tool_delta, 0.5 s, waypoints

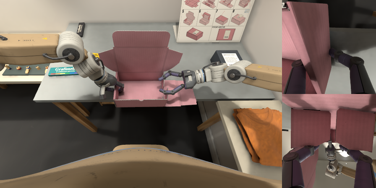R 98 490 334, -93 36 0, 1 2 -100, 44, tips 0 -30 146, 0 31 146. L -122 541 332, 24 96 17, -97 24 -1, 4, tips 0 6 143, 0 -14 143. Base. Head 0 60. Camera 563, 0 87 50, 100 0 0

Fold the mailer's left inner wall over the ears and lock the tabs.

R476501497499503502508t500494500i500504500 L499499500497500501496t500478488i500524489 B500500500 E500499
